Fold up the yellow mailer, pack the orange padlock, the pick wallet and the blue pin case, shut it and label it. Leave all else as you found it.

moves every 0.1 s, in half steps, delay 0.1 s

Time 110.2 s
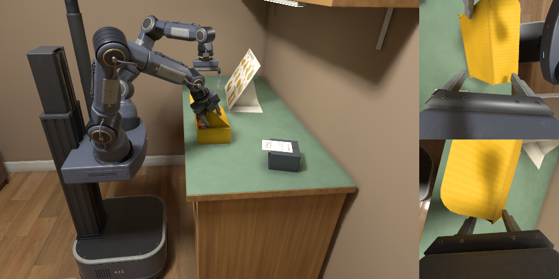C530 R507629517534586539575450543059e430543454 L497610551493599492400493501106e438552602

L487548459513478541500
L489544485508486527500
L492526499503494512500
hold
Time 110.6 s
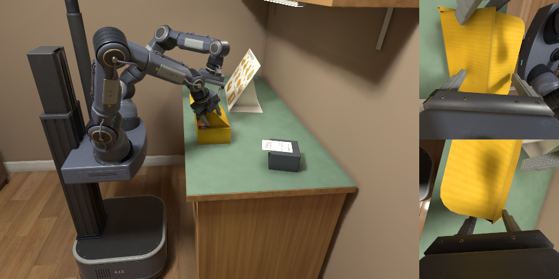C530 R507629517534586539575450543059e430543454 L496618545472596497405472489106e449559594

L498498502500500500500
hold
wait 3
L500500502
L500500504
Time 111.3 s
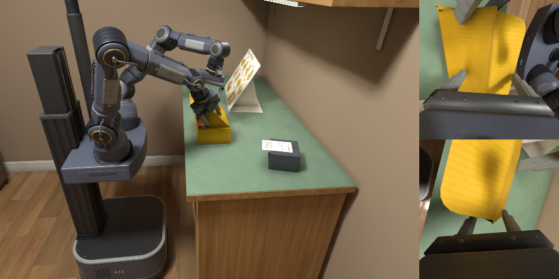C530 R507629517534586539575450543059e430543454 L496618545471596497405471489106e449559594

hold
hold
hold
L498506500
L500514502
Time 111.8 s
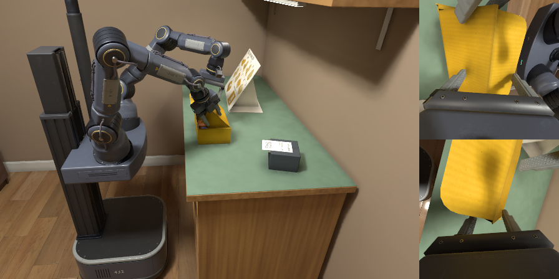C530 R507629517534586539575450543059e430543454 L496618546471596497405471489106e449560594

L504520502501502492500
L506522503501502484500
L508524503502500480500
R498498500 L510526503502500482497
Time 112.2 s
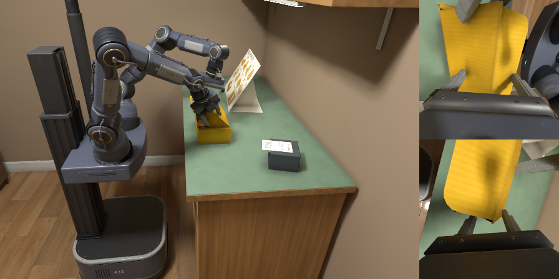C530 R507629517534586539575450543059e430543454 L497622546477597498403476489106e448559595

R501492490 L512524503501500488500
R502486476 L514526501501500490500
R504480452 L512522501501500486500
R506478434 L510514501502500482500
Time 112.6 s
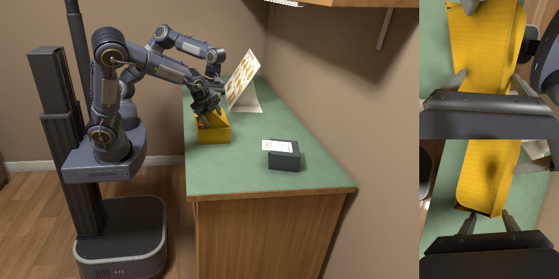C530 R507628515534586539575450543058e429543453 L500628546486599498402486489106e448558596

R506476430 L506508501502500482482
R505478442 L506508501501500484500
R503486466 L500508500501500484500
L496512500502500482500
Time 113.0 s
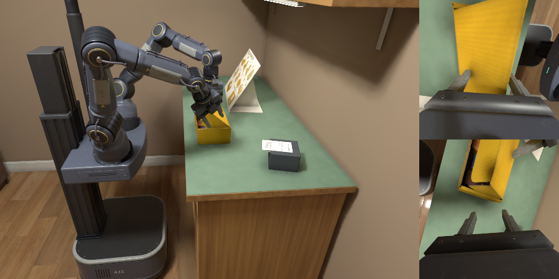C530 R509624502534586539575450543058e423542450 L501630547497600500401497489086e445556597

L494512501502500482500
R498500500 L492510501501500484500
L492510501501500486500
L490512499501500488500
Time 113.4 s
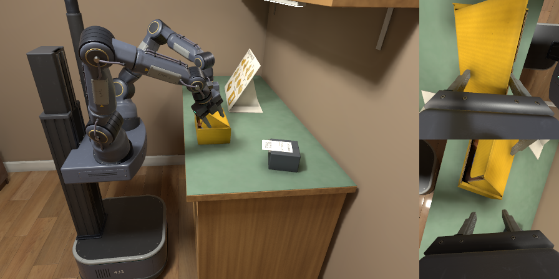C530 R509623500534586539575450543058e422542450 L501633546510600501401510489086e440553598

R498498502 L490512499
L488512499
L486512499499500510500
L484510499499500516500
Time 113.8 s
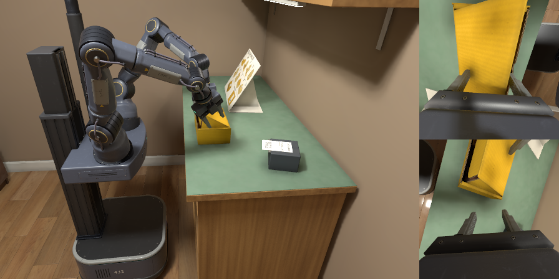C530 R509623500534586539575450543058e422542450 L500634546517599501402517489087e438551598

L488510499499500514500
L490508501
hold
L494506501499500506500
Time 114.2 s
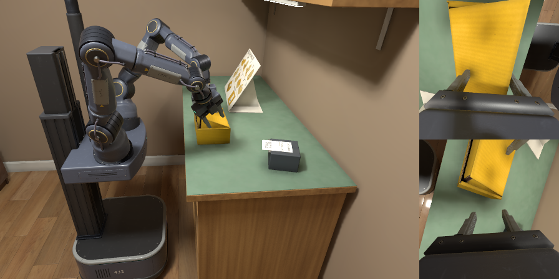C530 R509623500534586539575450543058e422542450 L499635546511599501401511489087e439552598

hold
R500498500500500500496 L494506501499500508516
R504502494 L492506501499500514500
R511506485502502502492 L490508499498500520500
R518508479509510511500 L492510499498500522500
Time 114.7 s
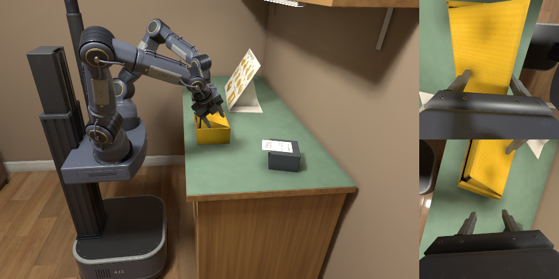C530 R509623499534586539575450543058e422542450 L498635546509600500401509489091e440553598

R522508476518520520496 L496510500498500520500
R524510476528530530500 L498512500498500518500
R522508476535536537496 L498512500498500518500
R522508478539538539500 L498510502499502516500
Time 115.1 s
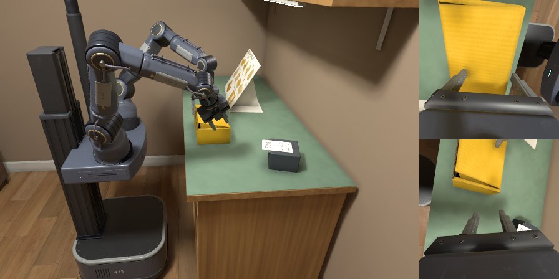C530 R514625495528585545587457526046e428545448 L497636546496600500401496488102e444556598

R524506476539540539497 L498510502497502514500
R524506476539540539500 L498508500497500510500
R524506478539540539496
R526506476539540541500
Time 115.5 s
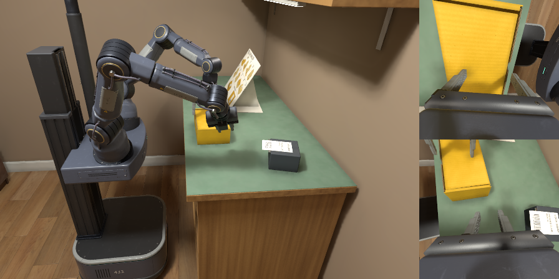C530 R519627489519576562598483491039e437550444 L497637546489599498401489489102e447559597

R526506478539538539496
R526504478537538539500
R528504474539540539496
R528504474539540539500
